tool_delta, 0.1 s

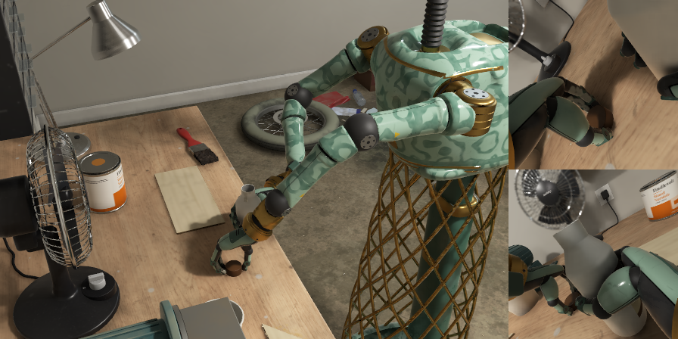R -29 817 1024, -13 26 -96, -99 0 14, 27, tips 13 18 102, 18 61 103, 3 55 105. L -61 868 942, 0 100 0, 100 0 6, 32, tips 13 -16 104, 18 -61 105, 4 -61 105. Camera 881, -1 55 84, 100 2 0

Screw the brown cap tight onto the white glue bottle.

R500500500500500500485t503531489i499484497m501487494 L500500500500500500499t500501500i501500500m500503500
